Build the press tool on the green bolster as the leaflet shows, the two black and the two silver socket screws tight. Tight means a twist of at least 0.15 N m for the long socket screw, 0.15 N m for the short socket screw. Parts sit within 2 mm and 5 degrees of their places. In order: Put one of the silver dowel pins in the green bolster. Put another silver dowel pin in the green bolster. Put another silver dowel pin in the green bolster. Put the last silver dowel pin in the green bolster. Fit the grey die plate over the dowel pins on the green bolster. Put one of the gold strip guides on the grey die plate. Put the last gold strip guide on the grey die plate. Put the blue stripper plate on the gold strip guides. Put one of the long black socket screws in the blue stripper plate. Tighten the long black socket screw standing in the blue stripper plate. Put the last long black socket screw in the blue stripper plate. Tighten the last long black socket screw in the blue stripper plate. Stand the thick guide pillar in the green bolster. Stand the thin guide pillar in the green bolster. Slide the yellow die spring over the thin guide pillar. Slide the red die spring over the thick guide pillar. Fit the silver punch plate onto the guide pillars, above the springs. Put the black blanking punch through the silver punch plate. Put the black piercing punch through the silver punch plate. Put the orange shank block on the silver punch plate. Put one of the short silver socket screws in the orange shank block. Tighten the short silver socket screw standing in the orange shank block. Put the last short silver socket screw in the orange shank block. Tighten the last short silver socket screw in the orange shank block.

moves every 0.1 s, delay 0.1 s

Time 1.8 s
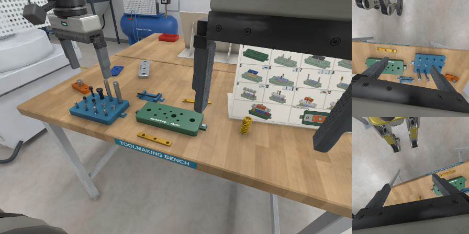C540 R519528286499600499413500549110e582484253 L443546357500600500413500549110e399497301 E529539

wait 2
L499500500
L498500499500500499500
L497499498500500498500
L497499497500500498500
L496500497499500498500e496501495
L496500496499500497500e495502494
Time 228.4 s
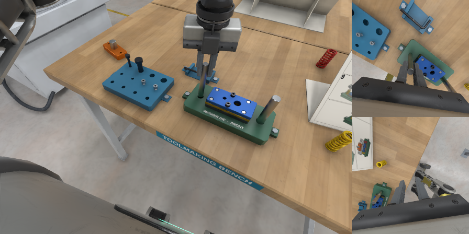C555 R589548264500600500508500400027e624513204 L517572339500600500599500487016e445515329 E520554

L500494500
L500494500
hold
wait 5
L500500500
L500501500
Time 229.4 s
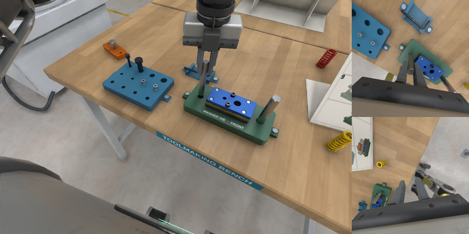C555 R589548264500600500508500400027e624513204 L516570339500600500599500487016e445515329 E520554

L500503500
L500504500
L500504500
L500504499
L500505499
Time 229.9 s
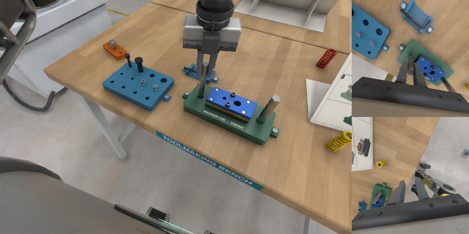C555 R589548264500600500508500400027e624513204 L516572339500600501599500487016e445516329 E520554

L500507500
L500500500500500500500
hold
hold
hold
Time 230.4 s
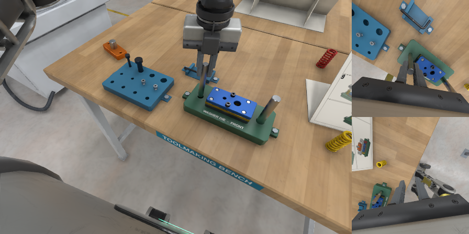C555 R589548264500600500508500400027e624513204 L516572339500600501599500487016e445515329 E520554

hold
L500498500
L500497500
L501497499499500500500
L501498498498500500500
L500499499498500500500
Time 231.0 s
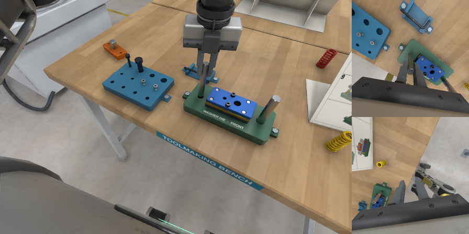C555 R589548264500600500508500400027e624513204 L517571339500600500599500487016e445515329 E520554

hold
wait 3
L500500500
L500500500500500501500
L500502499
L500503499
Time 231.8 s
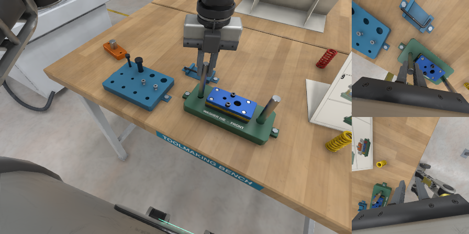C555 R589548264500600500508500400027e624513204 L517571339499600499599500487016e445516329 E520554

L500504500
L500504500
L500505500
L500505500
L500505500
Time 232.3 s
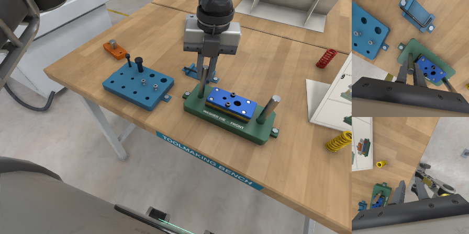C555 R589548264500600500508500400027e624513204 L517574339499600499599500487016e445517330 E520554

L500504500
L500504500
L500504500
L499505500
L499505500
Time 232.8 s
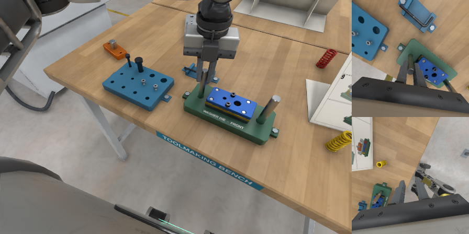C555 R589548264500600500508500400027e624513204 L517577339499600499599500487016e446518330 E520554

L500503500
L500502500
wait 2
L500501500500500500515
L500500500
hold
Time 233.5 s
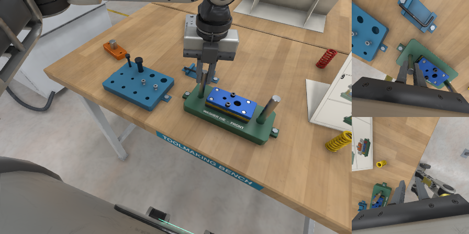C555 R589548264500600500508500400027e624513204 L517577339499600499599500487016e446519330 E520554

hold
hold
R503507513500500500511 L500487500
R506515528500500500526 L498474500
R509522541 L493464499500499500500
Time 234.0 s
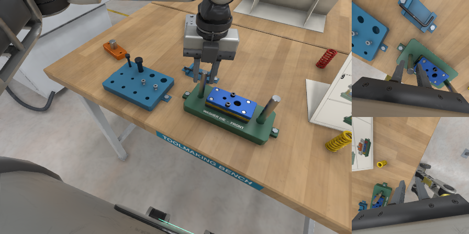C555 R590549266500600500508500400035e624513205 L517575339499600499599500487031e446518330 E520554

R511526549 L485460495500498500500
R512529552e497487540 L468468489500497500500e468484495
R512530551 L453481484500497500500e453489491
R509533542 L446488482500496500500
R506535530 L445489482500496500500
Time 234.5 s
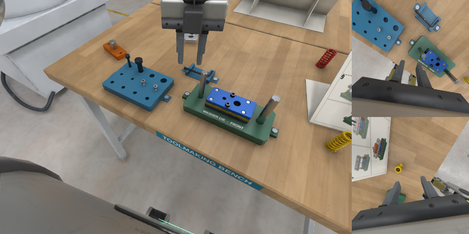C555 R596564291500600499508499400053e623506225 L503559334500600499600500491031e432510327 E520554

R504531516 L445489482500496500500
R501524506 L445490481500496500500
R500514501 L445490481500496501500
R500506500 L445490482500496501500
L446490482499496501500
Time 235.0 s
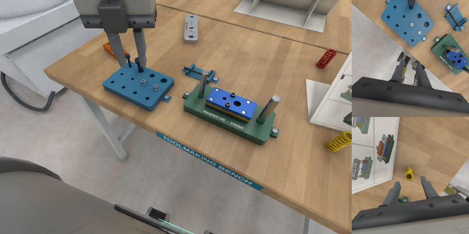C555 R597578299500600500508500400053e622510233 L474553324501600501600499499031e403512315 E520554

L449490483499496500500
L459493486
L470495490500498501500
L485497495
L495499499
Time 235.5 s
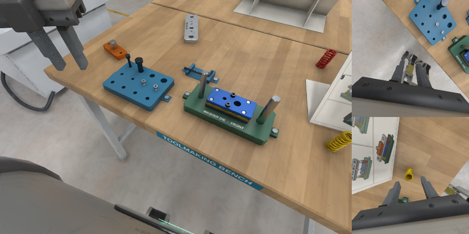C555 R598578299500600500508500400053e622510233 L450548316501600501600499505031e385518296 E520554

hold
hold
R502511501
R504522503
R503524503
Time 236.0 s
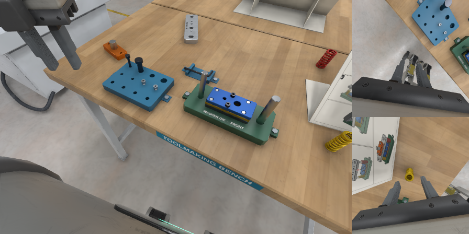C555 R598580300500600500508500400053e622510233 L448548316500600501600500505031e384518295 E520554

R500518501
R499514500
R500512500
R500508500
R500504500
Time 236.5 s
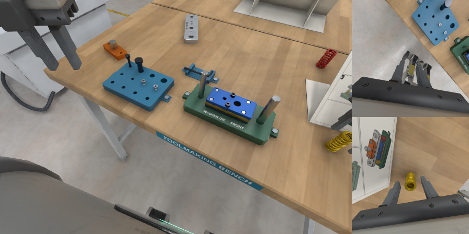C555 R599590300500600500508500400053e622514235 L448548316500600500600500505031e384518295 E520554

hold
hold
hold
R500500500500500500460
R500500500500500500460
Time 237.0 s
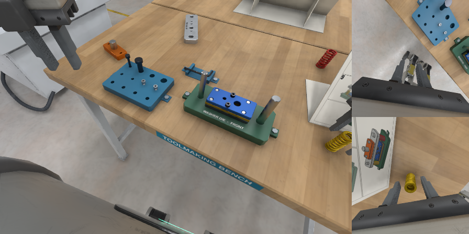C555 R599591300500600500508500400053e622514236 L448548316500600500600500505031e384518295 E520554

R500500500500500500461
hold
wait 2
R500487500
R499473500e499488495
R495461502e498484496
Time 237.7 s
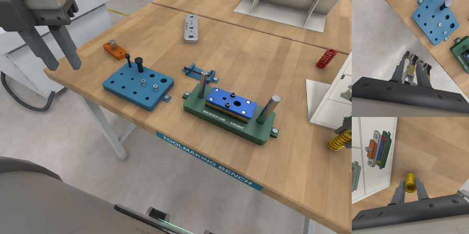C555 R598587300500600500508500400027e622514235 L448548316500600500600500505031e384518295 E520554

R489454505e496482501 L500500500
R477455511e492480512
R465461516500500500500e487479523
R456472520e483480530
R451481523
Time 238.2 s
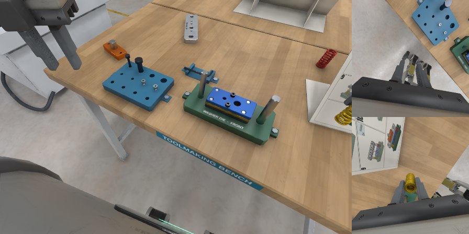C555 R586565306500600500508500400027e619503239 L449548316500600500600500505031e384518295 E520554

R449487524
R448489524
R448489524
R449489524
R449489524
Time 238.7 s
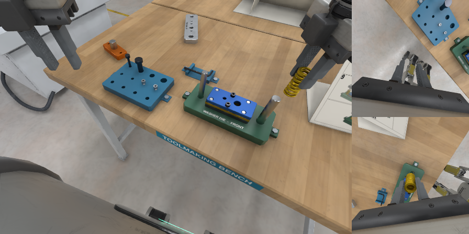C555 R556557320500600500508500400027e600495264 L449548316500600501600500505031e384518295 E520554

R448489524
R448489524e455493528
R449489524
R449490524
R452494523
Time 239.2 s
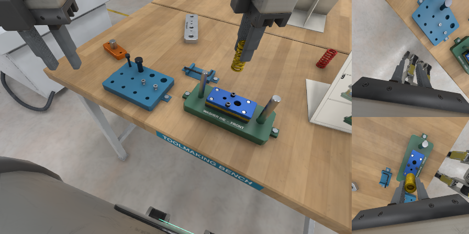C555 R530552332500600500508500400027e581493277 L449548316500600501600500505031e384518295 E520554

R465506517
R480519509
R493523504
R499518502
R500510500
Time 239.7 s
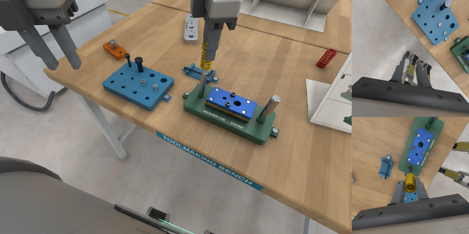C555 R517558339500600500508500400027e565497285 L448548316500600501600500505031e384518295 E520554

hold
hold
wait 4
R500501500
R500502501500500499500
R500503500
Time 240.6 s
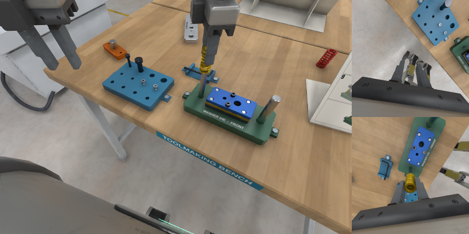C555 R517560339500600500508500400027e565499285 L448548316500600500600500505031e384518295 E520554

R500504500
R500505500
R500505500
R500505500
R500504500
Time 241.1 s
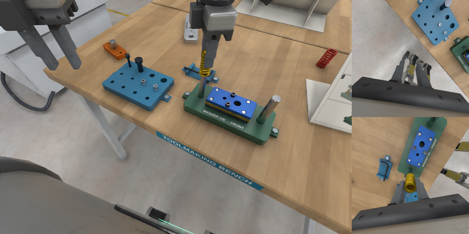C555 R517563339501600500508500400027e565500286 L448548316500600500600500505031e384518295 E520554

R500503500
hold
hold
hold
R500503500
R500510500
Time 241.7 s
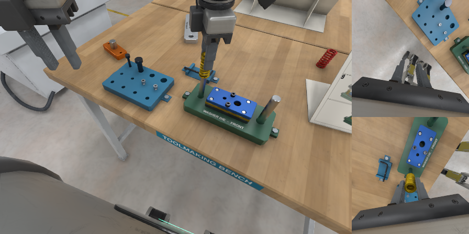C555 R517564339501600500508500400027e565500286 L448548316500600500600500505031e384518295 E520554

R500517500
R500522500
R500524500
R500525500
R499524500
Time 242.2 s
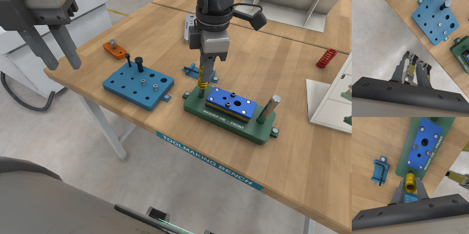C555 R517575339501600500508500400027e565505287 L448548316500600500600500505031e384518295 E520554

R500522500
R500517500
R500512500
R499507500
hold
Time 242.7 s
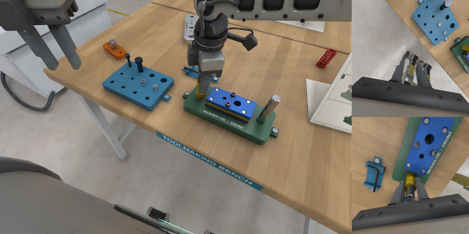C555 R517584339501600500508500400027e565510289 L448548316500600500600500505031e384518295 E520554

hold
R500501500500500500514
R500499500
hold
hold
hold
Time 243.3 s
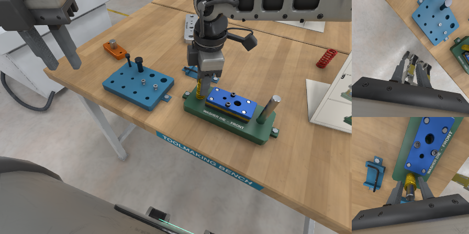C555 R517584339501600500508500400041e565510289 L448548316500600500600500505031e384518295 E520554

R500488500
R500475499
R502462497
R506455493
R516456484
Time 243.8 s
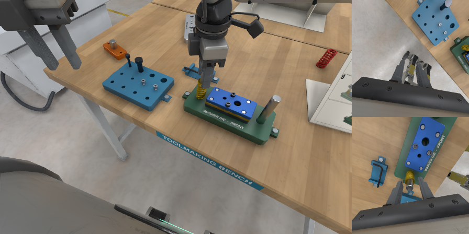C555 R517574338501600501508500400041e566505287 L448548316500600500600500505031e384518295 E520554

R526462474
R534474466
R538486461
R540492459499500501500
R541494458
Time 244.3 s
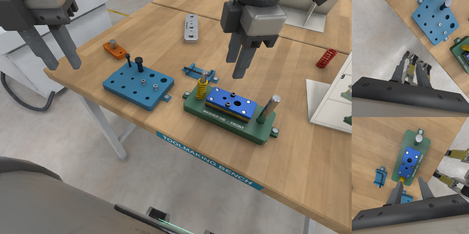C555 R531557324501600501508501400041e584492275 L448548316500600500600500505031e384518295 E520554

R541495458
R541495458
R541495459
R541495459e533504451
R541495458
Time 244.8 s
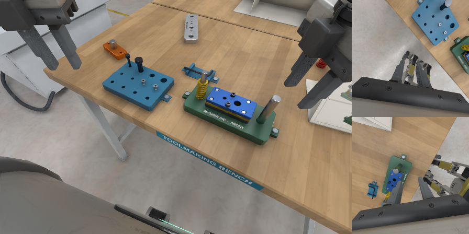C555 R553553301500600501508501400041e607491253 L448548316500600500600500505031e384518295 E520554

R541494458
R541495458
R541495458
R540495459
R538495462
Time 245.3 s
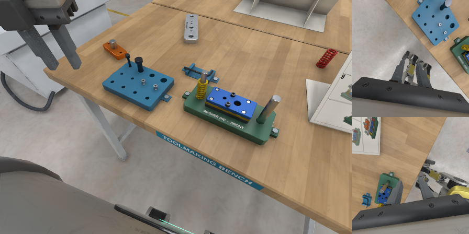C555 R575550278500600501508501400041e621501223 L448548316500600500600500505031e384518295 E520554

R530496469
R521498478
R512499489
R505500496
hold
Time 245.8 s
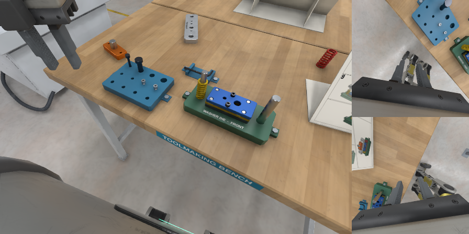C555 R589548264499600501508501400041e624514204 L448548316500600500600500505031e384518295 E520554

hold
B501500499
B507500489
B518500471
B528499455
R501501501 L502501502 B534498448
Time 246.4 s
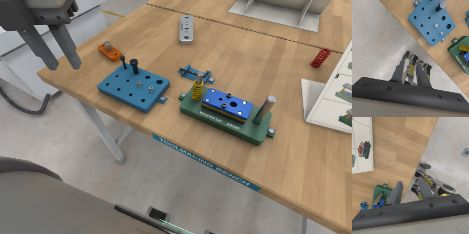C555 R589548264500600500508500400041e624514203 L449548316500600501600500505031e387518300 E520554

B532498451
B524499462
B512500481
R499499499 B507500488
B513500477
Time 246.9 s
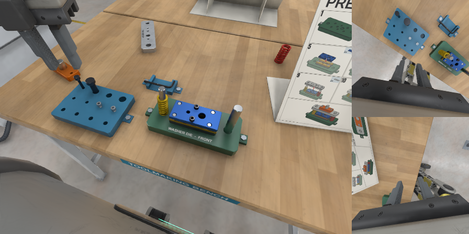C555 R589548264500600500508500400041e624514203 L449548316500600500600500505031e385518296 E520554

B524499460
B532498449
B533498448
B527499457
B516500474
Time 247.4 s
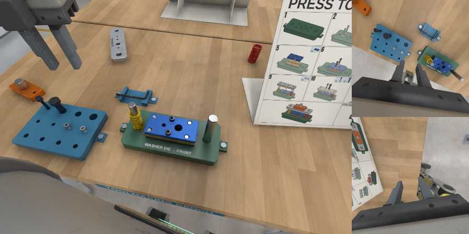C555 R589548264500600500508500400041e624514204 L449548316500600500600500505031e384518295 E520554

hold
R499499499 L498499498
hold
hold
hold
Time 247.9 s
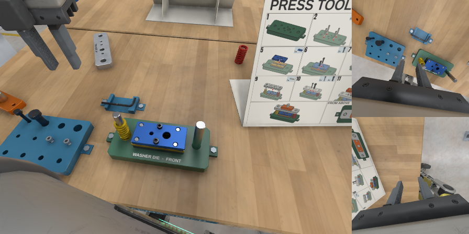C555 R589548264500600500508500400041e624514204 L448548316500600500600500505031e384518295 E520554

hold
L509502506502491500503
L518503513503482501506
L525505519504474501500
L529506521506469502510
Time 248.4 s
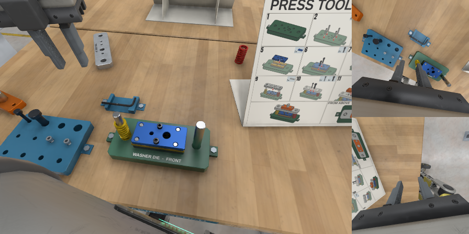C555 R589548264500600500508500400041e624514204 L452548319499600503598500518031e387517299 E520554

L529505521507467503500
L528505521506466503514
L526505519505465504500e533487525
L525505518505465505503e535484522
L524504517505465505500e536481518
